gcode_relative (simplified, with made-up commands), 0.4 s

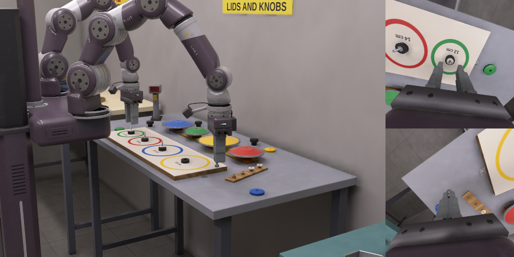R 330 -481 93, 0 -1 -100, 35 94 -1, 3. L 364 187 71, 0 1 -100, -6 100 1, 33. Base. Camera -447 -1621 512, 50 83 -24, 86 -52 -1

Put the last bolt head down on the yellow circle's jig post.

T1 G91 G1 X10.8 Y91.9 Z4.1 A0.0 B-0.2 C0.7 S0.0
T2 G91 G1 X-0.3 Y0.4 Z5.8
